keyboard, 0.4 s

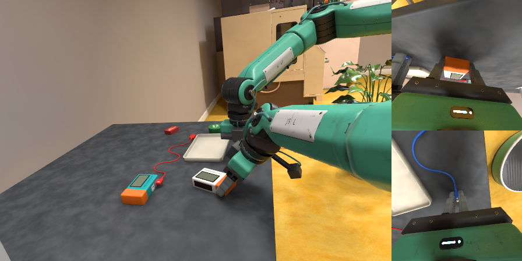R 99 352 646, 0 100 0, 92 0 -40, 10. L 39 345 519, -46 82 34, -59 0 -81, 60. Camera 367, -4 35 94, 99 12 0

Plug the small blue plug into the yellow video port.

R> a53 r5 s12 e8 x10 L> x10
